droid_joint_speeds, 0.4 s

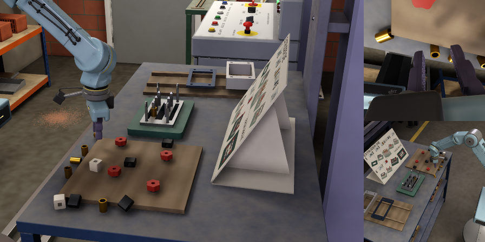R joints 15 42 7 88 -24 63 -51, 610 -105 68, -7 -1 -100, 47 -88 -3, 33. Torso joints 503. Base. Camera 1021 -1163 615, -16 89 -43, 98 17 0

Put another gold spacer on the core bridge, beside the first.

[0.10, 0.00, -0.22, 0.17, 0.18, -0.17, 0.50, 0.54, 0.000, 0.000, 0.000, 0.000]
